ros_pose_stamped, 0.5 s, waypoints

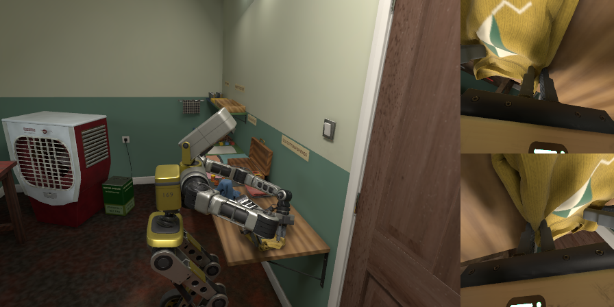R 337 -177 770, 34 -29 -89, 92 31 25, 12. L 451 -163 769, -18 -41 -89, 96 12 -24, 12. Base. Camera -30 -1246 1570, 19 93 -31, 98 -19 3
right_pose: {position: {x: 0.3365, y: -0.1768, z: 0.7703}, orientation: {x: 0.588, y: 0.775, z: -0.013, w: 0.232}}
right_gripper: {position: 0.0116}
left_pose: {position: {x: 0.4513, y: -0.1629, z: 0.7692}, orientation: {x: 0.626, y: 0.745, z: -0.219, w: 0.066}}
left_gripper: {position: 0.0115}
base: {forward: 0.0000, left: 0.0000, turn_left: 0.000}

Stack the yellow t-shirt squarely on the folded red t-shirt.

right_pose: {position: {x: 0.3385, y: -0.1772, z: 0.7643}, orientation: {x: 0.583, y: 0.777, z: -0.001, w: 0.236}}
right_gripper: {position: 0.0057}
left_pose: {position: {x: 0.4490, y: -0.1644, z: 0.7652}, orientation: {x: 0.626, y: 0.743, z: -0.230, w: 0.055}}
left_gripper: {position: 0.0055}
base: {forward: -0.0001, left: 0.0000, turn_left: 0.000}
